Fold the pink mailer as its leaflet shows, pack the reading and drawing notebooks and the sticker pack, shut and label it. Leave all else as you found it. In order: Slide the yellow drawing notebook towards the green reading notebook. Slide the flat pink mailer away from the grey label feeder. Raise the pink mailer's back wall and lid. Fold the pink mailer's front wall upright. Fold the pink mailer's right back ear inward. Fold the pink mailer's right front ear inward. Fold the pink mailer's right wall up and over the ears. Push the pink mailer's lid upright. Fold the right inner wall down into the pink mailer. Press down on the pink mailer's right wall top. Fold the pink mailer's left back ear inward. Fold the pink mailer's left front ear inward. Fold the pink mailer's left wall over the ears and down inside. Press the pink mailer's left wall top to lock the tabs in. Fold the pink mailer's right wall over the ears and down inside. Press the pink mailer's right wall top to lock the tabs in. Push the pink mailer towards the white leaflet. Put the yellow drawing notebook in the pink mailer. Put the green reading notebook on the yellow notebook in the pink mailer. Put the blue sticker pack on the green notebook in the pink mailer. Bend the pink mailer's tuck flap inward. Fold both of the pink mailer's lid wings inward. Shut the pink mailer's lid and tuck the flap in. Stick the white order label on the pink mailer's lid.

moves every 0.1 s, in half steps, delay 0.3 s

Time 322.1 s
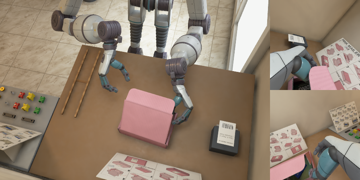C563 R458761388553574458425517436056t521520653i530596655m506596654e372771495 L518784349447547430416477549000t520452653i530435654m505430655e565796499

R499472466512466508500
R502474466514464509500
R504474466514464509500
R512474462512466508500
R522476461512468508500
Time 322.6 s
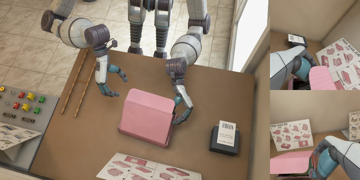C563 R458754381556581485448521418055t521520653i530596655m506596654e365758482 L518784349447547430416477549000t520452653i530435654m505430655e565795499

R546482455511470506500
R570490452510476505500
R588502454506486503500
R597508458e569494439
R597516463e570498449
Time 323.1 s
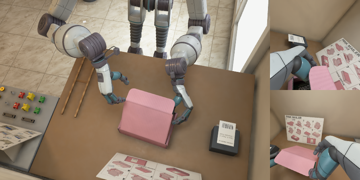C563 R465748372551585511473528408055t521520653i530596655m506596654e368746465 L518784349447547430416477548000t520452653i530435654m505430655e565795499

R588520466
R558534471
R526550481
R505556487
R498552491
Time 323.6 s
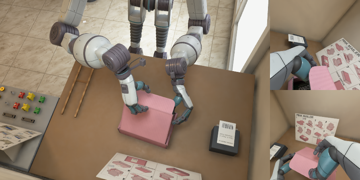C563 R490751362549586515476530408055t521520653i530596655m506596654e387744449 L518784349447547430416477549000t520452653i530435654m505430655e565796499

R497534494
hold
hold
Lt507475489i499511495m501511494
hold
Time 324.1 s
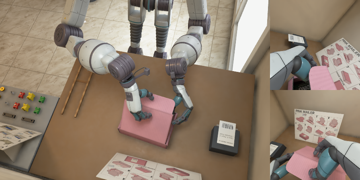C563 R491763359549586514476530408055t521520653i530596655m506596654e391749451 L518784349447547430416477549000t520452653i530435654m505430655e565795499

hold
R499502499
R499504499
hold
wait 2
Lt504486495i500506498m501506497
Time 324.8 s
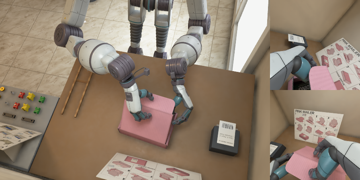C563 R491763359549586514476529408055t521520653i530596655m506596654e391749451 L518784349446547430416477549000t520452652i529435653m505430655e565795499

Lt500499500i500501500m500501500
Lt500501500i500499500m500499500
hold
Lt500500499i500499500m500499500
Li500499500m500499500
Lt500504500i500495500m500495500
Lt501509500i500488500m500491499
Lt501512501i500483500m500488499
Lt501512501i500485501m500489500
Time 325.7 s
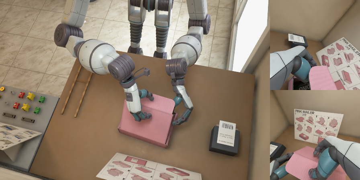C563 R491763359549586514476529408055t521520653i530596655m506596654e391749451 L518785349446548431416476549004t520455652i530433654m506428655e565795499

Lt500510501i500489501m500491501
Lm500495500
Rt500500501
hold
hold
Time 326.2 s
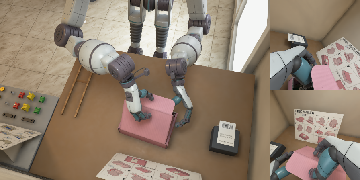C563 R491763359549586514476529408055t521520653i530596655m506596654e391749451 L518785349446548431416476549036t521470653i530413654m505413655e565795499

Rt500501500
hold
hold
L508494509e514498503
L527484524e530494516
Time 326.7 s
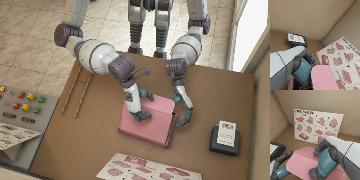C563 R491763359549586514476529408055t521520654i530596655m506596654e391749451 L518785349446548431416476549040t521472654i530412655m505411654e565795499

L545476532504502502500e549488521
L557474529508508503500e570480512
L559482514515516505500e588470490
Rm500499500 L554500494522522507500e596462466
L546506474525524507500e592454446
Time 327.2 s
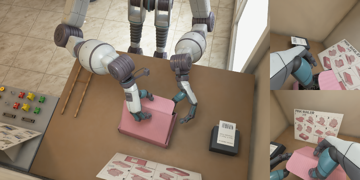C563 R491763359550586514476529408055t521521654i530596655m506596654e391749451 L524781354445549432417474549040t521472654i530412655m505411654e571794501

L537512466527526508500e582452436
L526512460527526508500e567454428
L513514452527526508500e548458416
L496514442527526508500e524460402
L476516430527526508500
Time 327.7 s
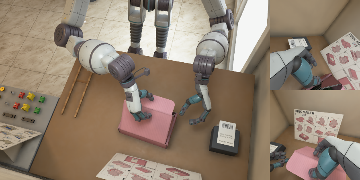C563 R491763359549586514476529407055t522521654i530596655m506596654e391749451 L536782351430556456430458558040t521472654i530412655m505411654e594784492

L463516420527526508500
R499502499 L454518417528526507500
L451518414527524505500
L449518414525524507500
Rt500500499 L450520416525524507500
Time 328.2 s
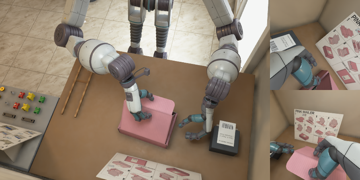C563 R491763359549586514476529407055t521521654i530596655m506596654e391749451 L531786335418556488449438560040t521472654i530412655m505411654e598774466

L451518417525524507500
L458514433521520505500
Rt500499500 L476508465510510502500
hold
L503500503
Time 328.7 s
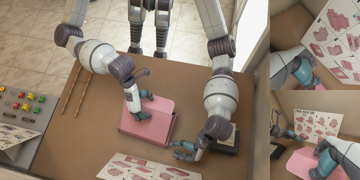C563 R491763359549586514476529407054t522521653i530596655m506596654e391749451 L518791314415548521468421552040t521472654i530412655m505411654e581762432

hold
L488504505
L455512516
L429518529
L423518535
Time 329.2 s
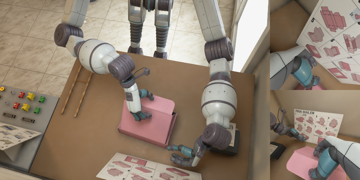C563 R491763359549586514476529407056t522520653i530596655m506596655e391749451 L516791312416548524469420551040t521472654i530412655m505411654e575758425

L435514535
L453510532500502500500
L469508531
L476506530
L482504525
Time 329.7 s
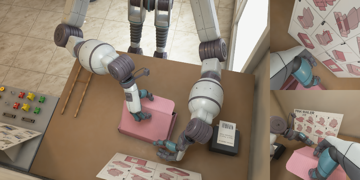C563 R491763359549586514476529407056t522520653i530596655m506596654e391749451 L499795320416548524469420551040t521472654i530412655m505411654e570764430

L491502514
hold
Rm501499500 L500500500
hold
hold
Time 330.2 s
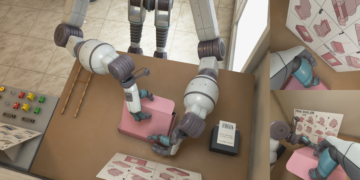C563 R491763359549586514476529407056t522520653i530596655m506596654e391749451 L494797326416548524469420552040t521472654i530412655m505411654e570768434

R497510514490510504500m500499500
R495520524480518508500
R497526527473514509500m499499500e479528536
R502524520467504511500t499501500
R505528514465500513500
R505532512468500513500
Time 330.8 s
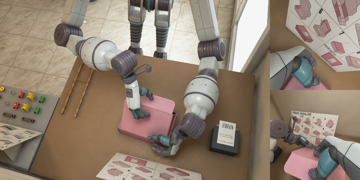C563 R490766361547588502468519407056t522520653i530596655m507596655e389752454 L494797326416548525469420551040t521472654i530412655m505411654e570768434

R505536509470500511500
R503536506471500510500
R501538501476500509500t499501501m500501500e494520529
R500540497481500506500e495516524
R499540496484500506500
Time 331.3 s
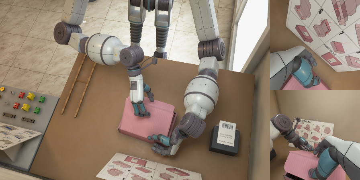C563 R491773364538589475467488406055t522520653i530596655m506595655e386759463 L494797326416548525469420552040t521472654i530412655m505411654e570768434

R497542497486500505500t499503500
R500540500481500506500t499504500
R503540506478502509500t499505499
R505538514474502510500e505528536
R506534516476500509500t499506499 Lm500501501
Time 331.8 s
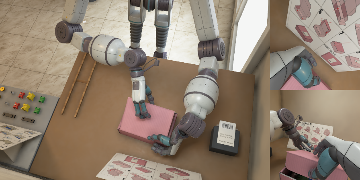C563 R490782364533586462468472409058t522518654i530596655m506596655e385764470 L494797326416548525469420552040t521472654i530412655m506411654e570768434

R504524510494500503500m500498500
R501510504516500494500
R499502499527500488500t499504500i500499500m500498500 Lm500501500
R500502497535500487500t500507499i500497499m500497499e498480472
R500502497539502489500t501507499i500496499m500496499 Lm500502499
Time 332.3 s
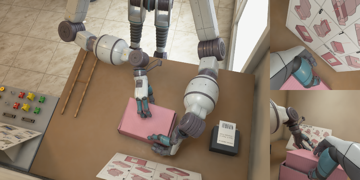C563 R492789367528582450470459414059t521518653i530596655m506600655e386770477 L494796326416548524469420552040t521472654i530412655m506411655e570768434

R502504496539502492500
R503510497538500495500t501506499i500498500e512478459
R504514499540500499500t501507499i500498500m499493499e516476455
R506518497538500506500i500499500e526474452
R506518497532500511500t500494501i500505501m499496500
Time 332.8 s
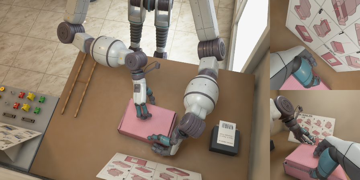C563 R492789367535591477466489406055t521522653i530592654m506603655e387766471 L494797326416548525469420552040t521472654i530412655m506412655e570768434

R503512497519500509500m500497501
R501512501510500505500
R501512504m499497502 Lm499500500
hold
hold
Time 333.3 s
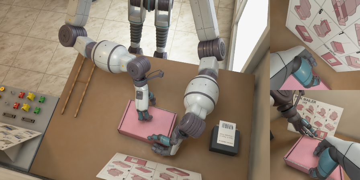C563 R493792367530596500466510406054t522522653i530595655m506597653e392759460 L494797326416548525469420552040t521472654i530412655m506413654e570768434

Lm500499500
R500510503 L502494496t501498500i500502500m500501500
R500490503503500497500 L512468478t501496499
R496470501504496499500 L526438463t501492498i500504499m500502499
R482460495504484504500 L535416473t500499500i500501500m500501500
R469468490505472509500m500501500 L540418499499500499500t500502500
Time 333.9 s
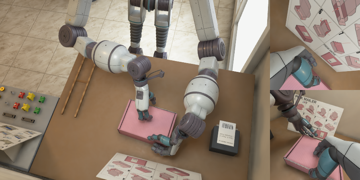C563 R493792368529596500467510406055t522520653i530596655m506596654e393759459 L495796325416548525469420551038t521471654i530413655m506412654e570768434

R462482491504468510500m501501499e458456487 L547432525492504494500
R462488491504466510500 L553444538485508489500t500502500
R464492493505466512500 L556462544479510486500
R462494491505466512500m500501500 L556480546475512485500
R464492490505466512500 L555488545474512483500
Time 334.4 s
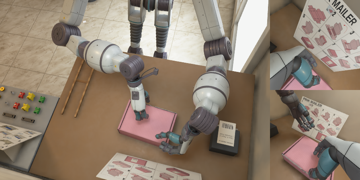C563 R486785367521597509485512402055t522520653i530596655m506595655e387752456 L505776324418552523468423556035t521470653i530414655m506414654e576762430

R462492491505466512500 L555486545472512485500e577496552
R462494491504466510500 L553488546475512485500
R464494493504466510500 L549490545477512486500
R464492493504466513500 L530494527485508492500
R464494493505466512500e484462488 L511500509
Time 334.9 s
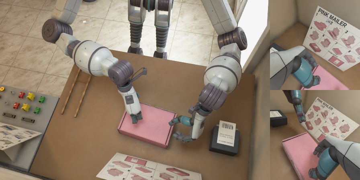C563 R475783364506598517516516403055t522520653i530596655m506596654e379742453 L520771336429569516464445575036t521470653i530414655m506414654e595762442

R465496491505466512500e484464488
R462494488505468512500e486466488 L497502497501500499500
R464496493505468512500
R462492494505466512500
R465494497505466512500
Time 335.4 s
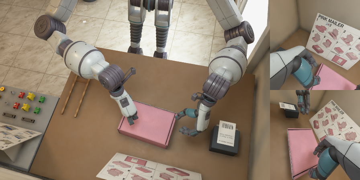C563 R465781363489597520544523413055t522520653i530596655m506596654e374733450 L526770340434574513465454581036t521470653i530414655m506414654e604761449

R465494494504466513500
R464494493504466513500
R466494493504470510500
R479496498503482506500
hold
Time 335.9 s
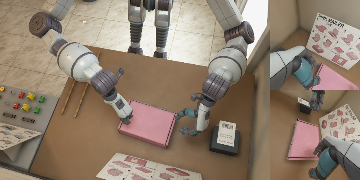C563 R454779361472594517565532431055t522520653i530596655m506596654e371726448 L526770340434574513464454581036t521470653i530414655m506414654e604761449

R500500500501498501500
hold
hold
hold
hold
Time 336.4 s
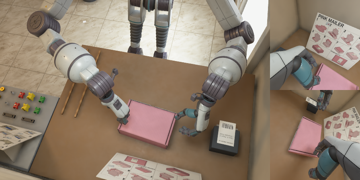C563 R450778360466593515572536440055t522520653i530596655m506596654e370723447 L526770340434574513464454581036t521470653i530414655m506414654e604761449

hold
L500502500
hold
hold
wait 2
L500500500499500501500
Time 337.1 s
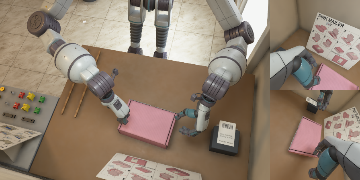C563 R450778360466593515572536440055t522520653i530596655m506596654e371723447 L526770340434574513464454581036t521470653i530414655m506414654e604761449

L501502501497502503500
L503506503496506501500
L504510504493508501500
L505514506489510502500e503516527
L510516508484512504500e503520536
L512516508480514502500e505520541
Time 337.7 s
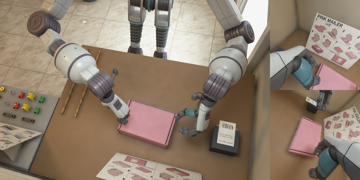C563 R450778360466593515572536440055t522520653i530596655m506596654e371723447 L526771341434574513467455583036t521470653i530414655m506414654e604761450

L517516509477514502500e509520546
L521518514476514500500e510522553
L526520514473516500500e512522557
L531516513469516499500e513518561
L538520514466514496500e513518567
